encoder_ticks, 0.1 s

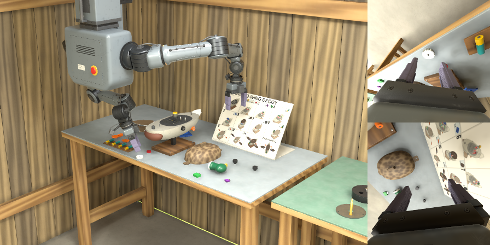R joints 104 50 -119 81 -74 12 -137, 539 -401 1053, -1 0 -100, 98 -21 -1, 94. L joints 28 13 -97 115 -61 -80 117, 143 -75 859, 27 -26 -93, 71 71 0, 56. Torso joints 765. Base. Camera -1668 -2050 1941, 70 64 -34, 67 -74 -1
3229,2613,698,2974,1207,2180,493,94,2368,2194,949,3352,1353,1136,3377,56,765,0,0,2048

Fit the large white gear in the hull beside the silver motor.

3229,2613,698,2974,1208,2180,493,94,2370,2189,950,3346,1351,1140,3380,56,766,0,0,2048
